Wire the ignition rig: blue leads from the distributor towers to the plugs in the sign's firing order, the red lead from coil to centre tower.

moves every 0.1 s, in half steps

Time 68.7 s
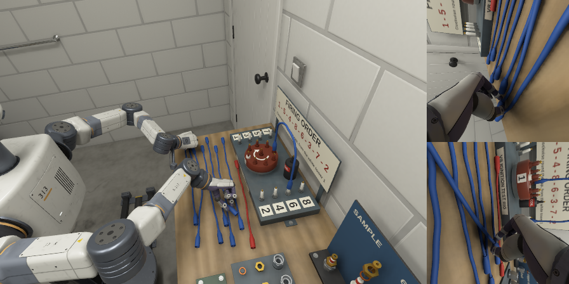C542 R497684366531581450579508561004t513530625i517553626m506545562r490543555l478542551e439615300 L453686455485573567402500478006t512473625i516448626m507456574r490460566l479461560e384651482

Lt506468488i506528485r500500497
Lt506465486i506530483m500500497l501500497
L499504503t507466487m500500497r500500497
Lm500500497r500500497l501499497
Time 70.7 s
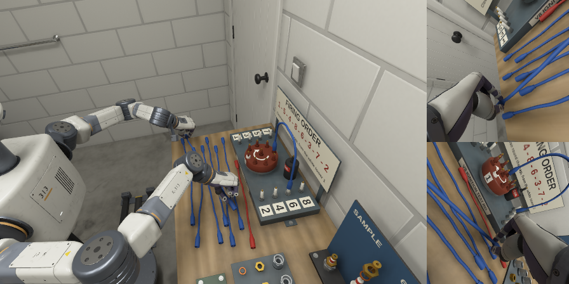C542 R498669365514595472589500545003t513530625i517552626m506545562r490543555l478542551e437611291 L452671456488595528411502454003t510470624i517449626m507455563r490457556l478459551e378646487

R510432497532506514500 L527422491477494470500
R513438499532506514500 L542430484479494468500
R519448500532510514500t507526491i505475488 L560444476479496468500e523494491
R523458500531512512500t507517495i503483493m500501499 L573454470477496470500
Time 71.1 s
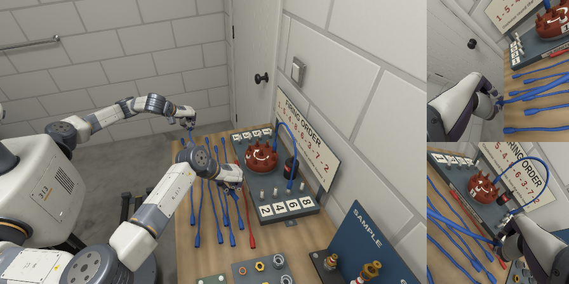C542 R500657365504600493592499540002t508531624i517552626m506545562r490543555l478542551e436610285 L461656453508599513415514450000t506468623i517450625m507455563r490457556l478459551e380644486

R528466500530514510500t509516496i503484494m500501500 L583462467476496472500
R531470500531514509500e500504493 L590464464476498472500t515468488
R537472499531516509500 L593468465476498475500
R541476494530518507500 L593470468476498475500t509481491i503511492
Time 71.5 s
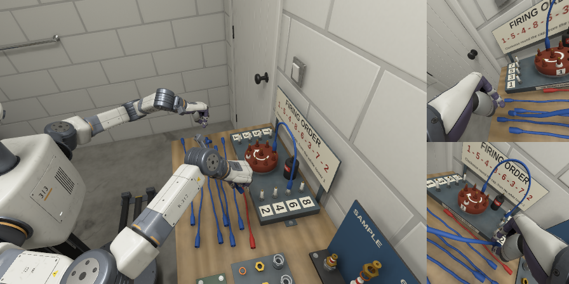C542 R506650366497599515595499530003t511530624i522550626m506546562r490543555l478542551e436611283 L480649445526596497419520445000t510451619i520469617m507455563r490457556l478459551e389646480

R546480491530518507500t507518495i497487494 L596474470475498478500t508485493i502508494
R539486491525514506500 L581480475478498483500i502508495
R522494494t509518495i499486494 L541490487
L510496497i502509494
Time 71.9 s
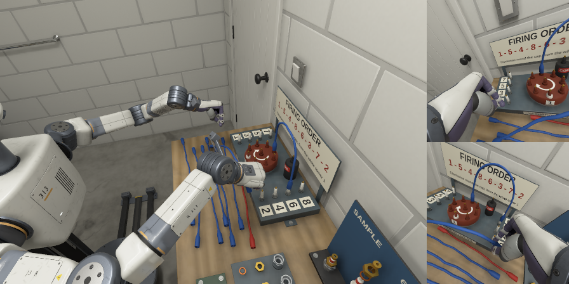C542 R514647365494595531598499521004t513530625i517553626m506546562r490543555l478542551e437614283 L496645440537591484422521441000t510451618i520467618m507455563r490457556l478459551e398648473

hold
Rt503517495i499483493 Lt507489496i501506496m500499498r500499499l500499499
Lt505497501i500498500m500499497r500499498l500499498
Lt505505504i499490503
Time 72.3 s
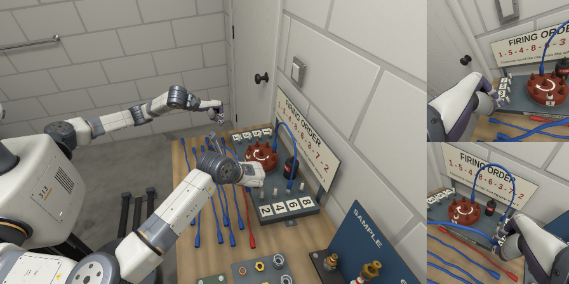C542 R513647365495595531598499521004t514531625i516554626m506546562r490543555l478542551e437614284 L496644440538591484422522441000t510452619i520466618m507454561r490456555l478458550e398648473

Lt505509505i499487504m499500500r499500500l500499500
Lt504508505m500501503r500501503l501501503
Li500489505m500501505r500502504l501502504
Lm500501505r500502504l501502504
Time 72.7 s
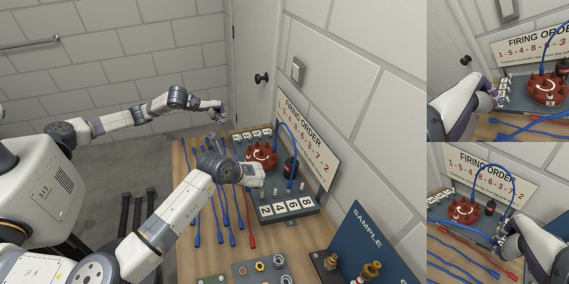C542 R513647365495595531598499521004t514531625i516554626m506546562r490543555l478542551e437614284 L496644440538591484422522441000t508453622i520462618m506455563r490457557l478459552e397648473

Lm500501504r500501503
Lt504507502i501492504m500501503
Lr500500501l500500501
Lr500500501
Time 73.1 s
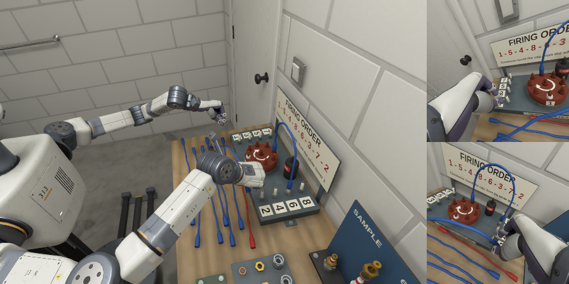C542 R513647365495595531598499521004t514531625i516554626m506546562r490543555l478542551e437614284 L496644440538591484422522441000t508454623i520459620m506456567r490458560l478460554e397648473

Lt503506502i501494503m500500501
R498500501 Li502496502
R482504497497502499500 L493500511505502504500t503508502i502492503m500500502r500500501l501500501
R463508492493506500500 L482502525512504509500t502513503i500484504m500500504r500500502l500500502
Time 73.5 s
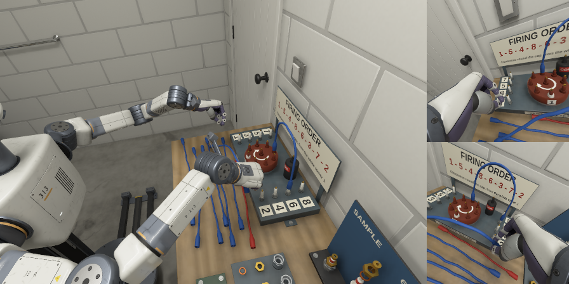C542 R511648365495596529598499520004t514531625i516554626m506546562r490543555l478542551e437614283 L495645442536592486421522442000t510460624i522453622m506456569r490458561l478460555e397647473

R442514488485510498500 L473506537522508513500t502516502i499478503m500500505l500500503
R431520490479512496500t502518494i503481492 L468510543528510516500t501512501i497482501m500500505r500500502l500500502
R429528491472512496500t503521493i504478491m500499500 L468516547529512517500t502507500i497490501r500500502l500500502
R435534493468512498500t503524491i503475488e497472507 L470522544530512519500m500500501r500500502
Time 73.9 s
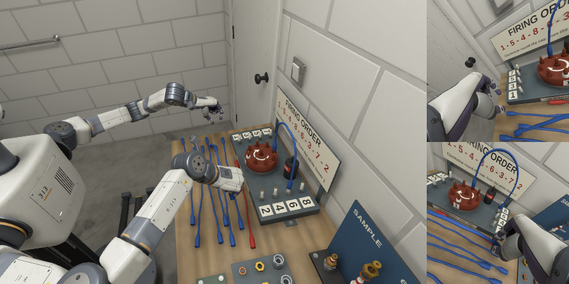C542 R498653362500599514599498512003t513531625i518553626m506545562r490543555l478542551e435611277 L488647451525597502415522452014t512473626i519433625m506457574r490458563l478460558e393645478

R443538495466510497500t505527490i503472487 L475524536527510518500t502501499i498499500r500500502
R451540497464508498500t507530488i505470484 L479526531527510518500t501500499i498500500l501501501
R460542499462506499500t508532486i506467482 L484528524526510517500t501500499r500501501
R465542500462506499500t509533486i506469483 L486530520528510516500t501500500r500501501
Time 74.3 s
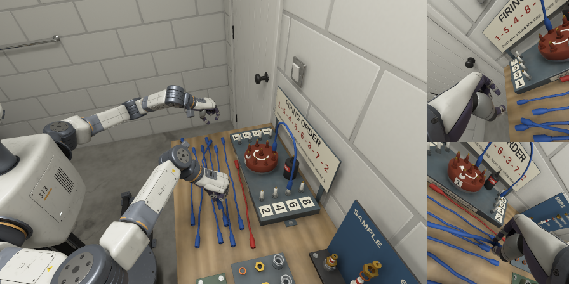C542 R488661360502599488600499506003t511531624i517551626m506545562r490543555l478542551e435607283 L483653457513597519409520463014t513474625i517432625m506457574r490459565l479461559e390643480

R471542501462506499500 L489532516526510517500
R473542502462504499500t509528489i505474487 L489532513526508517500i499501500
R480542502462504499500t508520494i503483493e506498569 L494536509526508517500t501499500
R486544504463502501500t508517495i503485494 L496540505528510516500i499501501
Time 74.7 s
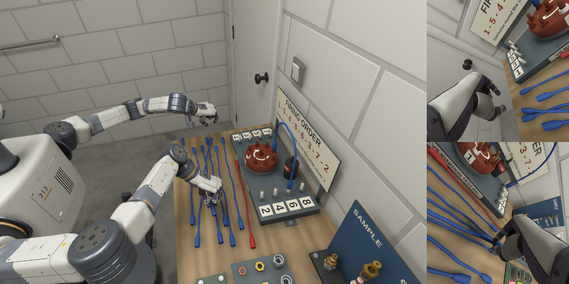C542 R483669359502593462600499503003t512531625i516553626m506545562r490543555l478542551e437606295 L481660461503593537405515472014t514473625i516433625m506457574r490459566l479461559e390643480

R491544505463502501500 L499544503528512516500
R494544506463500501500t505517495 L500548500529512517500
R499540505467500499500i496483493 L502550496529510517500
R500536504469500500500 L501554495530510519500e517506485
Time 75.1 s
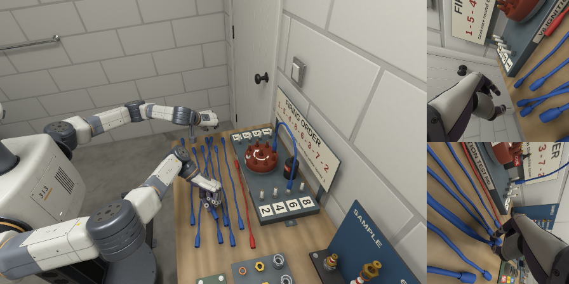C542 R482677359502581441600500503000t513533624i528550626m506545562r490543555l478542551e437610309 L481669461496583556402507482013t515473625i515433626m506457574r490459566l479461559e392645478

R500528504477500500500t506515495i493483492 L501550495526510517500
R499520503483500499500t505514496i492489495 L500540496522508513500
R499512503490500499500e500522512 L500528496514506508500
R498508501t506513496i497484493e502520503 L501518497509502506500
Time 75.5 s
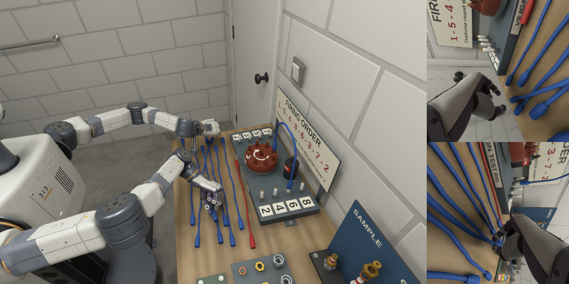C542 R482681360502573432600500503001t510533624i520553626m506545562r490543555l478542551e437614316 L480676461492574567401501488013t515473625i515433626m506457574r490459566l479461559e394647476

Re502514496
L500502500503500501500
Rt505516496i503482493
hold
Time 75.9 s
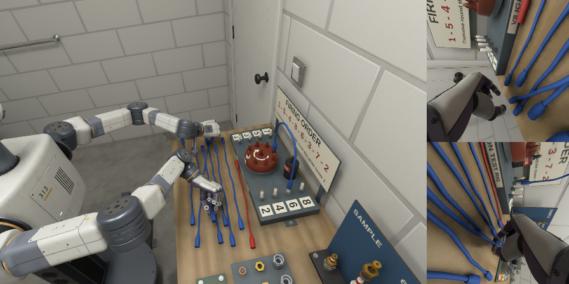C542 R482681359502573432600500503003t511530624i516552626m506545562r490543555l478542551e437616316 L480677461492573568401500488013t515473625i515433626m506457574r490459566l479461559e395647475

Rt503517495
hold
Rt502518495
hold
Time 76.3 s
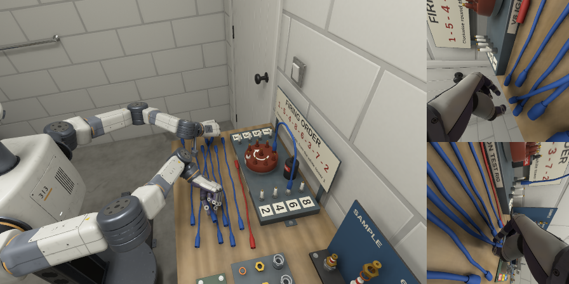C542 R482681359502574432600500503003t508530624i517551626m506545562r490543555l478542551e437616316 L481677461492573568401500488013t515473625i515433626m506457574r490459566l479461559e395647476

hold
hold
Rt503517495
hold
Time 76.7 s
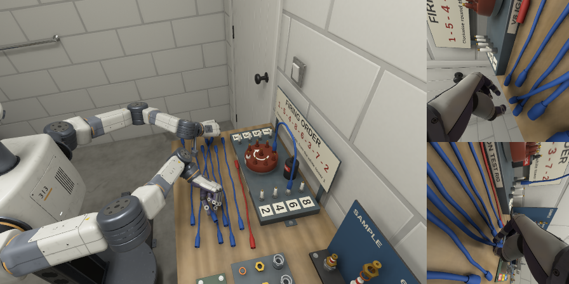C542 R482681359502574432600500503002t506531624i517551625m506545562r490543555l478542551e437616316 L481677461492573568401500488013t515473625i515433626m506457574r490459566l479461559e395647476

R506498506 L499500503500508500500
R513498513498502501500e498516513 L501502506500520500500
R520498521e498526520 L501504509500528500500
R523500523500504500500e496530521 L501504509498532501500
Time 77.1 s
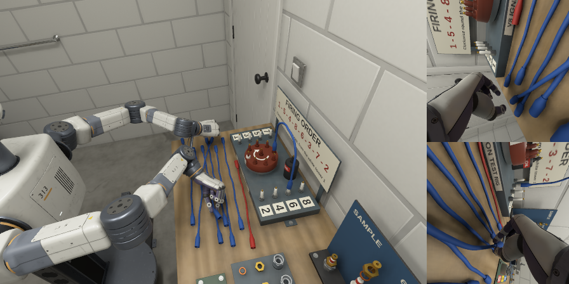C542 R485681362501573432600501502001t504531623i517550625m506545562r490543555l478542551e437619318 L481677462501573569400500502013t515473625i515433626m506457574r490459566l479461559e391646479

R522498522e496528521 L501504509498530501500
R518498517499502498500e496528521 L501502509499526498500
R513500511e498522515 L500502507499518498500
R509500506e499514505 L499500503500510500500
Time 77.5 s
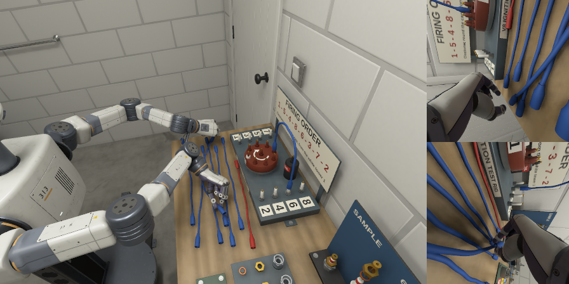C542 R488681366500573432600500500001t503532623i517550625m506545562r490543555l478542551e436624322 L482678464513573567402500518013t515473625i515433626m506457574r490459566l479461559e385645483

R505500504 L500500500500506500500
R501500502
hold
hold
hold
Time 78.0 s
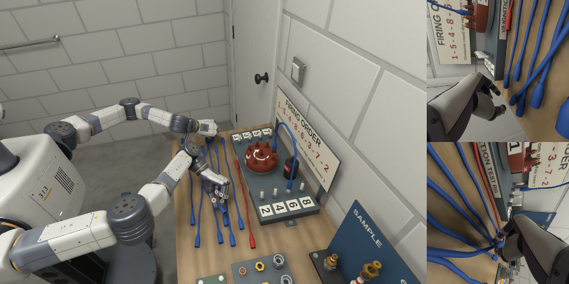C542 R489681366500573432600500500000t503532623i517549625m506545562r490543555l478542551e436625323 L482678464514573567402500520013t515473625i515433626m506457574r490459566l479461559e384645484

hold
L497520488500508500500
L493538476500516500500
R500500500500502500500 L493540481500514500500
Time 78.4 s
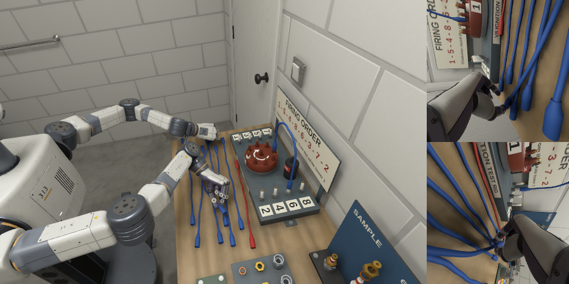C542 R489681366500573432600500500000t503532623i517549625m506545562r490543555l478542551e436625323 L481683461518573566404500527013t515473625i515433626m506457574r490459566l479461559e383646484

L498528492
L505520497500504500500
L510514497500506500500
L508510498500506500500t502500499
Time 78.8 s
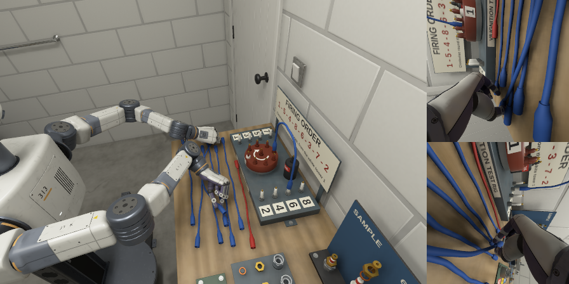C542 R488681366500573432600500499000t503532623i517549625m506545562r490543555l478542551e436625323 L482686460521573565405500530015t513475625i515433626m506457574r490459566l479461559e382648484

L504510500
L503510501
Lt504496500
hold
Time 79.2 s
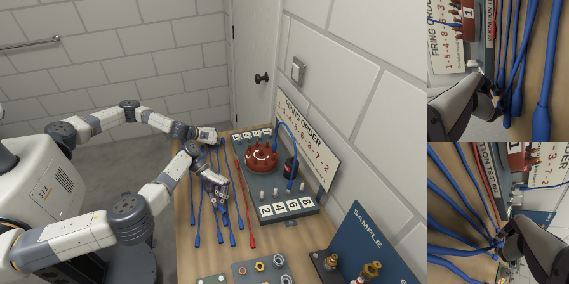C542 R489681366500573432600500499000t503532623i517549625m506545562r490543555l478542551e436625323 L482687460521573565405500531013t514473624i515433626m506457574r490459566l479461559e382648484

Lt503495500i500506499
Lt500496500
Li500506500
Lt500497500i500504500
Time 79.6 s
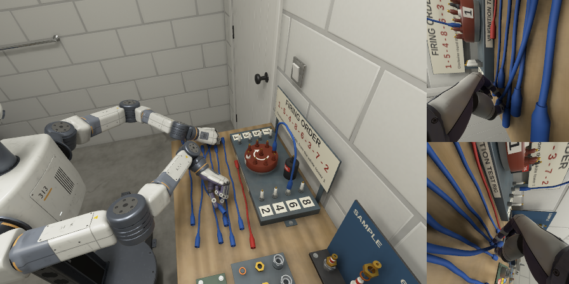C542 R489681366500573432600500499000t503532623i517549625m506545562r490543555l478542551e436625323 L482687460521573565405500531006t515469624i515439625m506457574r490459566l479461559e382648484

Lt500497500i500504500
Lt500496500i501505500
Lt501496499i501506498
Lt502483494i503517493m500500498r500500498l500500499
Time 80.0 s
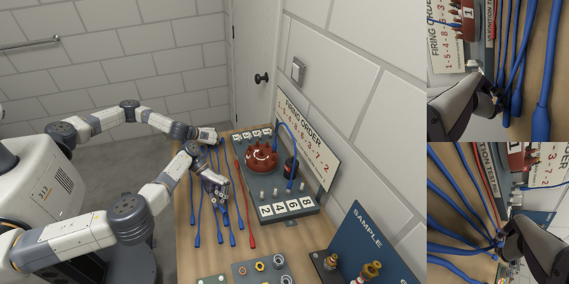C542 R489681366500573432600500499000t503532623i517549625m506545562r490543555l478542551e436625323 L482687460521573565405500531004t515468624i516442625m506457574r490459566l479461559e382648484

Lt503473488i505527486m500500497r500500497l500500497
Lt502480492i503519492m500500497l501500497
Lt501487496i502513495m500500497r500500497
Lm500500497r500500497l501499498
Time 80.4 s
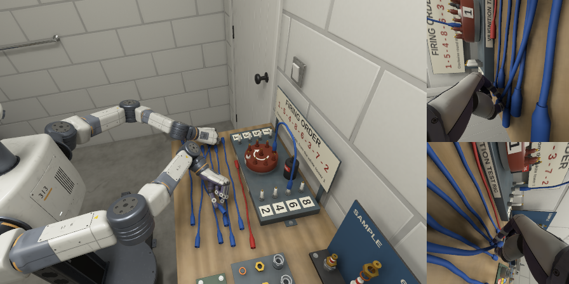C542 R489681366500573432600500499000t503532623i517549625m506545562r490543555l478542551e436625323 L482687460521573565405500531002t515467624i516443625m506456570r490460562l479461556e382648484

Lm500500497l500500498
Li502512495m500500497r500500497l500500498
Lm500500497l500500498
Lm500500497r500499497l500499498
hold
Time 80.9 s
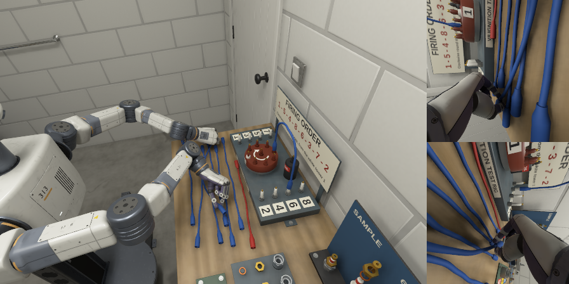C542 R489681366500573432600500499000t503532623i517549625m506545562r490543555l478542551e436625323 L482687460521573565405500531002t515467624i516443625m507456566r490459558l479460553e382648484

R500496496505498501500 L500496504496494500500t502486496m500500497l500499498
R499492491512496500500e510500466 L501490509488486500500r499499499
R502488485517496501500e511500449 L503484512483478499500
R500486481522496501500 L502482515479474496500m500499499r499499499l500499499
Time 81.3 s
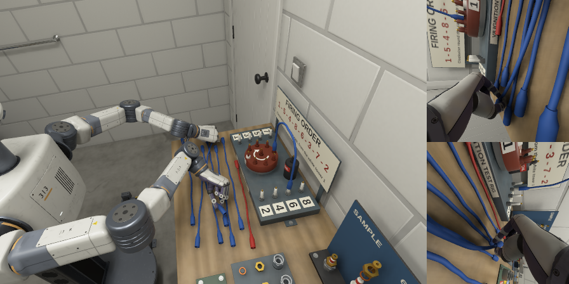C542 R489680365501577437600500501000t503532623i517549625m506545562r490543555l478542551e437625317 L482686461516577561403502522002t515466624i516442625m507456564r490458557l478459551e383648484

R500484481523496500500 L501480518477470493500
R499482482523496500500 L500480519477470493500
R500478484522496501500t507517496 L500474516476470491500
R501476486523496500500t507521494i503481492 L501468513476470491500t500484494i503516494r500499500
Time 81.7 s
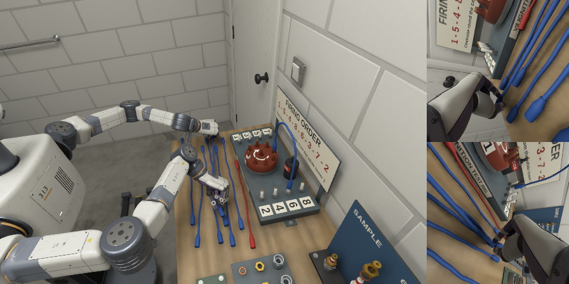C542 R489676362502587451600500505002t507531624i517551625m506545562r490543555l478542551e439623305 L482682464509586550400510501003t517466624i516442625m507455563r490458556l478458551e383648483

R501466490525496499500t505524492i504477489 L502454511474476488500t500481492i504520492e495484508
R502454492531498500500t503527490i504474487 L500440507469486484500t499477491i504523490
R504442495533500501500t504531488i505472485 L501428502467490480500t500475489i503526487
R506438499533502501500t505533486i505470483 L506424494467490480500t501473488i500529485
